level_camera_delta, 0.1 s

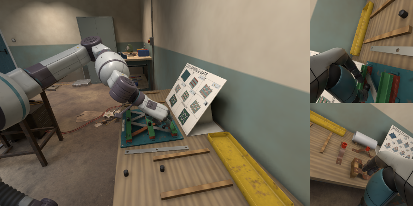R -190 252 57, 0 100 0, 99 0 -17, 119, tips 21 -14 152, 30 130 154, 6 130 155. L 30 376 553, 28 84 47, -91 7 41, 9, tips 22 -38 153, 24 -79 155, 9 -54 93. Camera 424, -1 43 90, 100 2 0

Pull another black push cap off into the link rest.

R500500500 L500509500500499500501t500500500i500500500m500500500
